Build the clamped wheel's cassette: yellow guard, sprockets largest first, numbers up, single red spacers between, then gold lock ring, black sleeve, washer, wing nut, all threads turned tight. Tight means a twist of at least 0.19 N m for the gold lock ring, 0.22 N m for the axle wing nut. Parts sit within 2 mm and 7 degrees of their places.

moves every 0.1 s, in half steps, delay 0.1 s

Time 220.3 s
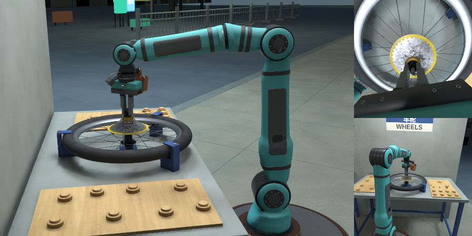C517 R453613638500600500409500540018

hold
hold
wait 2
R502476499
R501452502
R493424511
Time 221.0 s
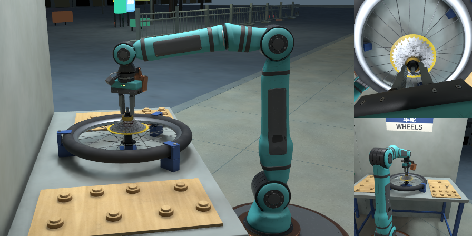C517 R453612638500600500409500540031

R483412526
R460426557
R438454588
R422490614
R416520630500502500508
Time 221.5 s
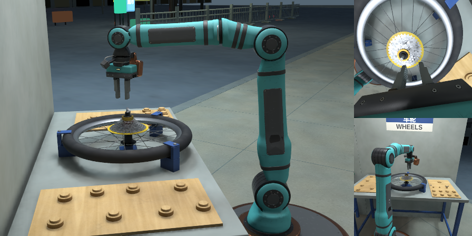C517 R446599647500600500408500540031

R420536642
R428544648
R440550652501502502500
R455554653
R474560654503502501500
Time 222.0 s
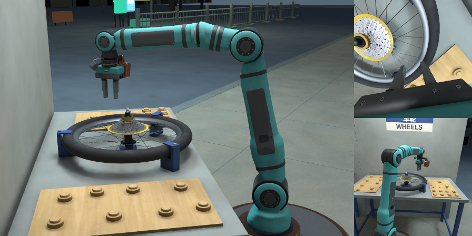C517 R431606676500600499409501541039

R492568650503502501500
R509586636
R520602618
R525620595502502499500
R525626576
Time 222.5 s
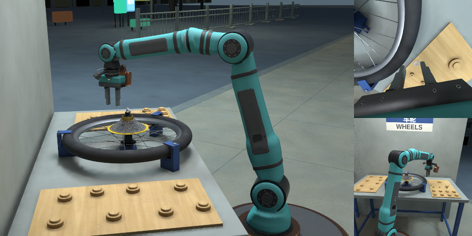C517 R430622703500600499409500542039

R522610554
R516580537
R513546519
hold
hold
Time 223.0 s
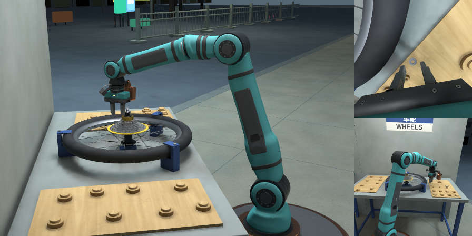C517 R433641713500600500410501543039

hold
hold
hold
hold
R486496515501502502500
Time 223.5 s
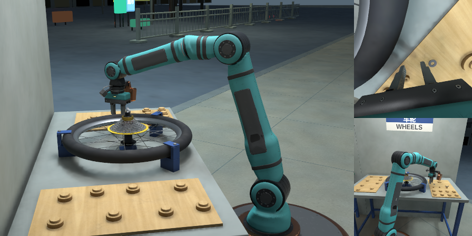C517 R433641713500600500410500543039

R469496529
R459498541500504500500
R460498538
R473496528
R486496515
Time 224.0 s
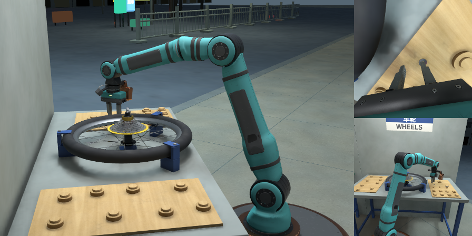C517 R427641719501600500410500544039

hold
hold
hold
R497496505
R490496509
R484496516500502500500
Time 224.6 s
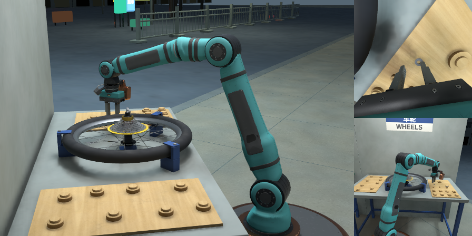C517 R425641720500600500410500544039

R481498519
hold
hold
R499496503
R500496500501500502500
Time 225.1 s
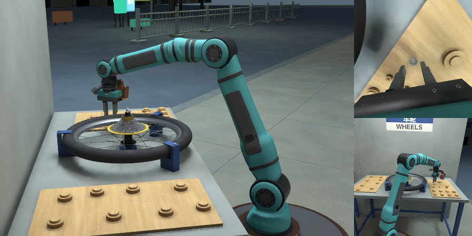C517 R423641723501600500411501545039

hold
hold
R504506499
R504518499
R502530499
R501538497
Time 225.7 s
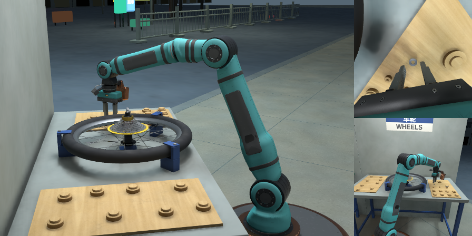C517 R423643723500600500411500545039

R501534497
R501524497
R502512499
hold
hold
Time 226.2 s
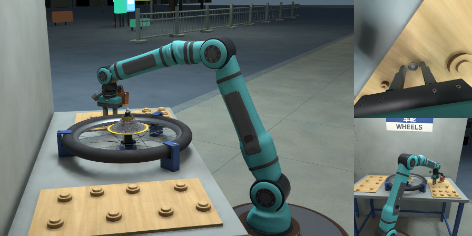C517 R422649723500600500411500545039

hold
R502496499500500500476
hold
hold
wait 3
R506478492
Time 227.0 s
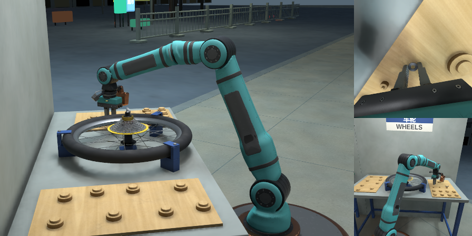C517 R422649723500600500411500545024

R508456480
R517424456
R527398434
R533384414
R539378401
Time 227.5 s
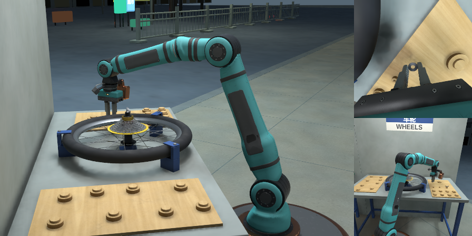C517 R425638716500600500411500545024

R542388391
R544400383
R549414373
R550426364
R555436358
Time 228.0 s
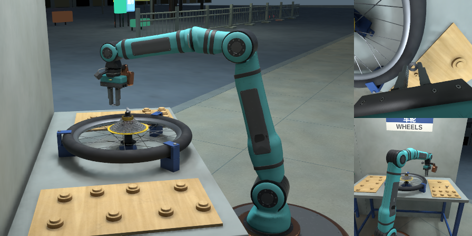C517 R433617694500600501411500545024

R556442355
R555446354
R555446354
R555450354
R556454355
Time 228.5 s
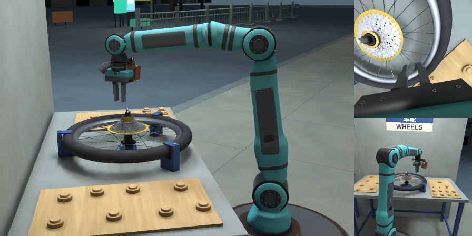C517 R443606666500600501411500545024

R553470365
R547486379
R537502406
R525510435
R513508464
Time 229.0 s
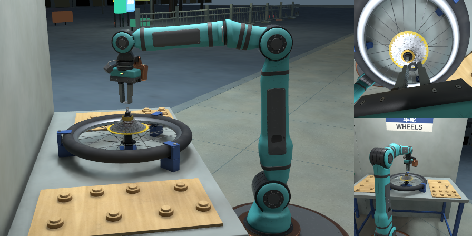C517 R452603642500600501411500545024

R507504483
hold
hold
hold
R504500499
R504504499
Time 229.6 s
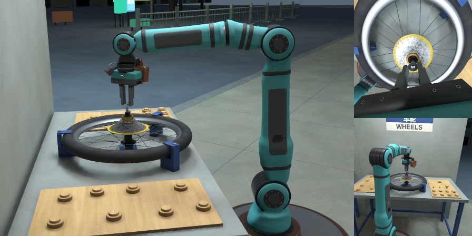C517 R453604638500600500411500545024

R504510499
R502514499
R502520499
R502526499
R502526499
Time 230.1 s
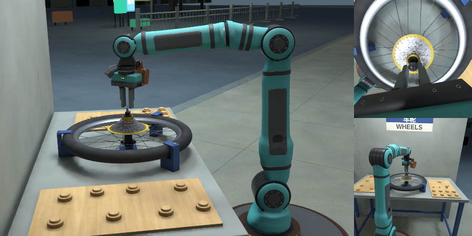C517 R453606638500600500411500545024

R502522499
R502512499
hold
hold
hold
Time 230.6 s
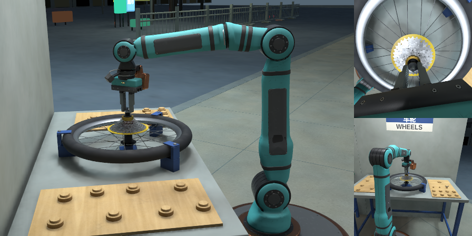C517 R453610638500600500411500545024

R502498499500500500513
hold
hold
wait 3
R503478503
R502460512500498500500
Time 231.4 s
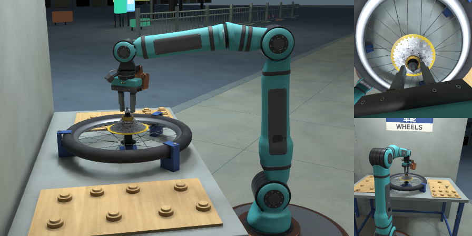C517 R453610638500600500411500545037

R497448543500490500500
R493452580500480500500
R489478619500470500500
R487504645500464500495
R485528661500460500500
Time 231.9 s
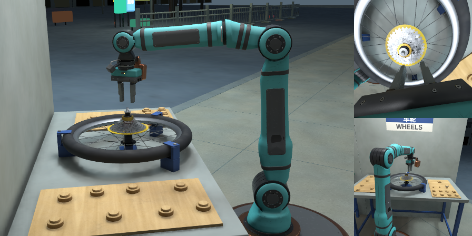C517 R452603651500600500406500535037

R483540668501458502500
R484548669501458502500
R484548671503458501500
R484550671503458501500
R484550671502458499500
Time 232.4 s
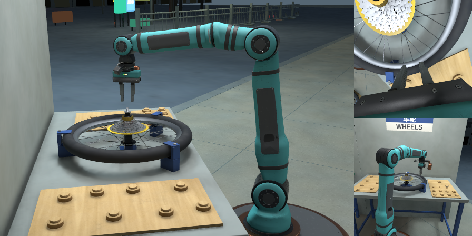C517 R448611684500600499400500507032

R483550672502458499500
R483550672503458501500
R484550671503456501500
R484550671503456501500
R484550671502456499500
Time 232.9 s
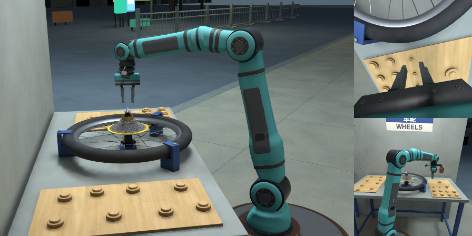C517 R444622718500600499402500478032

R483548672502458499500
R483548668501460502500
R485546659501462502500
R489536628501468502500
R493526595503476501500
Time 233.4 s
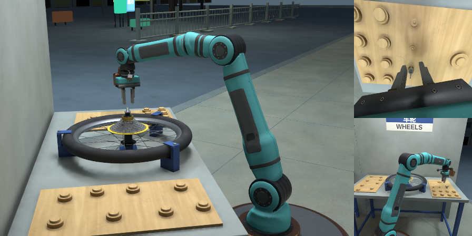C517 R441631751500600499412500452032

R497512554
hold
R501500508
hold
hold
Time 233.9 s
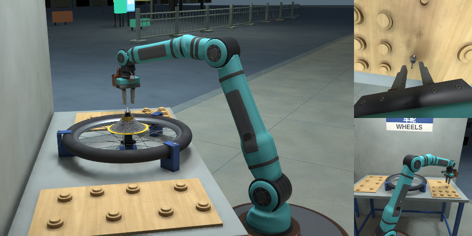C517 R440634760500600500417500445032

hold
R501508497
R502518499500502500500
R502530499
R502536499500504500500
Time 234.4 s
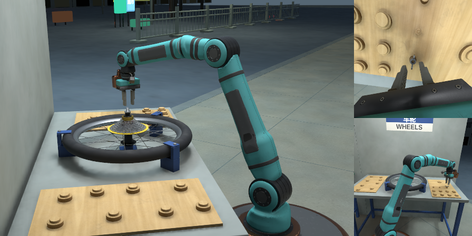C517 R440636760500600500416500445032

R502540499
R502538499
R504532499
R502522499
R503512497
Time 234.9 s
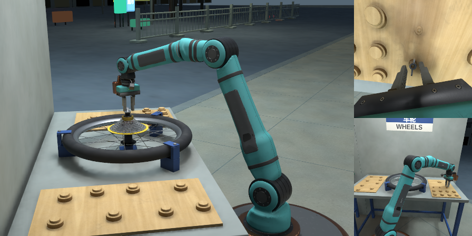C517 R440644761500600500415500447032

hold
hold
R502498499
R502498499500500500477
hold
hold
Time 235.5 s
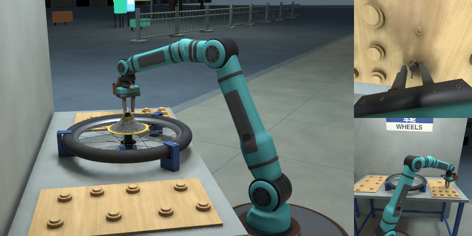C517 R440646760500600500415500447032

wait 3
R502496499
hold
hold
R503478495500496500500
R504462486500488500500
R505448465500468500500
R508444441500446500500
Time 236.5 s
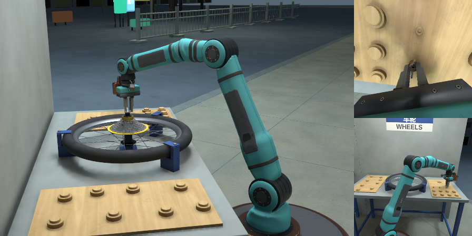C517 R440644760500600500417500445017

R509450419500428500500
R514454407500416500500
R514458401500412500500
R513460399498408501500
R513462399498408501500
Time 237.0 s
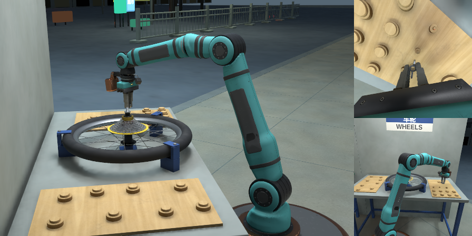C517 R441634745500600501450501413017

R515462398498408501500
R515464398498408501500
R515462396500408500500
R513462399500406500500
R513462399500406500500
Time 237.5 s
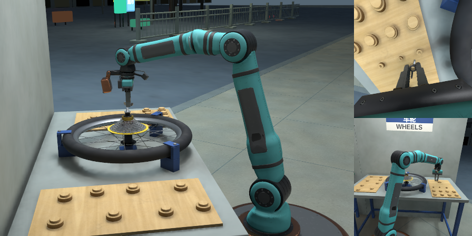C517 R444628725500600500512500401017

R513462399498408501500
R513464399497408499500
R515464396497408499500
R513464399500408500500
R515462398500408500500
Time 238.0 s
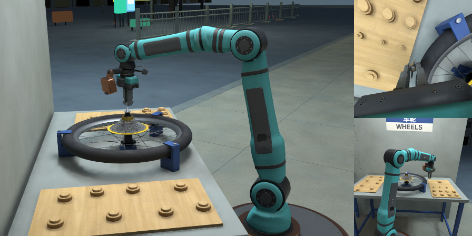C517 R446621705500600500569500428017

R515462398498408501500
R515462398498406501500
R513462397498406501500
R513462397500406500500
R513462397500408500500
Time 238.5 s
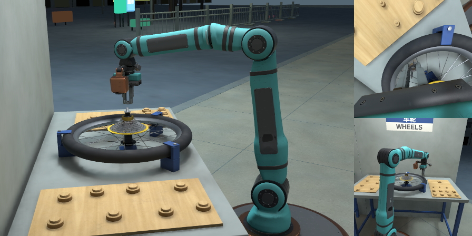C517 R448614685500600500599500484017

R513464399499408498500
R513462399499408498500
R513464399499408498500
R515464396498408501500
R515464398498408501500
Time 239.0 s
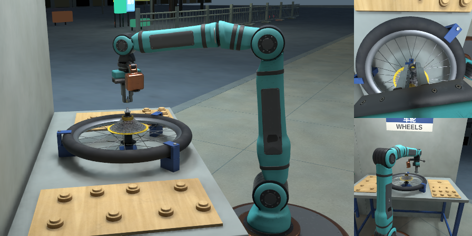C517 R450607665500600500589499546017

R515468398498408501500
R514478401500410500500
R513490405500414500500
R511498423500430500500
R507504445500448500500
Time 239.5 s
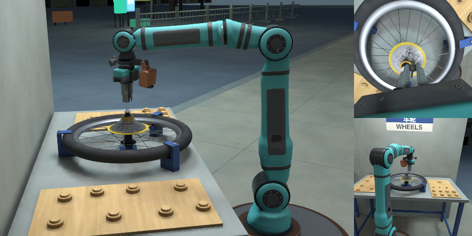C517 R452602645500600500545500589017

R505504469
R503502484498486501500
hold
hold
R502498499500500500500
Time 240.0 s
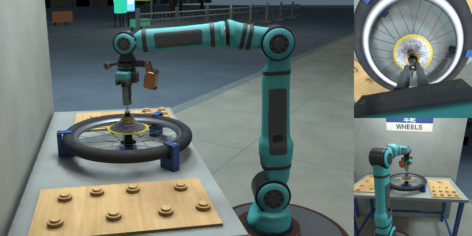C517 R453603638500600500523500597017

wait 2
R504500499
R504504499
R504512499
R504518499
R502522499
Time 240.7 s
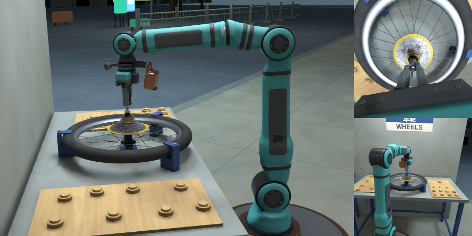C517 R453604638500600500523500597017

R502522499
R502518499
R503514501
hold
hold
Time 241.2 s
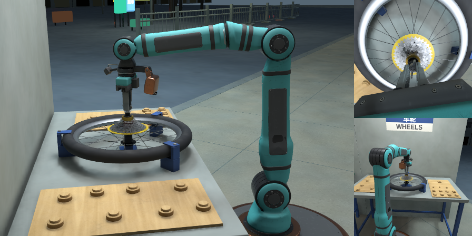C517 R453608638500600500523500597017

hold
R504502499500544500500
R504502499500586500500
R504502499500622500500
R504502499500636500500
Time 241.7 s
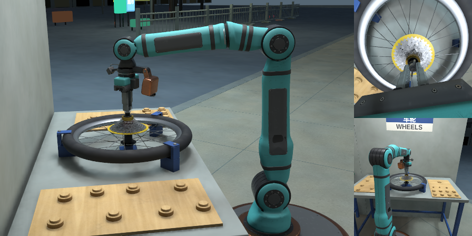C517 R453608638500600500547500588017

R504502499500642500500
R504502499500644500500
R504502501500644500500
R504502501500644500500
R504502501500644500500
